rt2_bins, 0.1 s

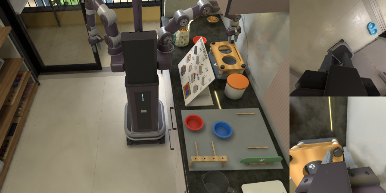R 154 -731 131, 3 -17 -99, 14 -97 17, 37. L 241 365 51, 0 0 -100, 64 -77 0, 36. Base. Camera -1317 -25 1260, 64 1 -77, -4 -100 -4

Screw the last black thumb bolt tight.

0 128 128 128 128 128 128 246 128 128 128 128 128 128 156 128 128 128
